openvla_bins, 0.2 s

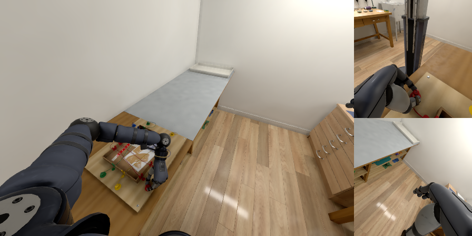R 430 1 256, 0 77 64, 34 -60 72, 96, tips 15 -12 123, 21 106 124, 4 106 125, -13 107 122, -28 104 102. L -135 319 555, -55 77 31, -47 -60 65, 4, tips 15 -33 124, 16 -58 125, 7 -45 63, -11 -43 56, -22 -42 51. Base. Head 20 40. Camera 1444, 0 -77 -64

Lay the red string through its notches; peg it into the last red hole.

128 128 128 128 128 128 255 128 128 128 128 128 128 128 128 128 128 128 128 128 128 128 128 131 131 128 128 128 0 129 117 122 130 139 122 128 128 129 128 128 129 129 128 129 128 128 128 128 128
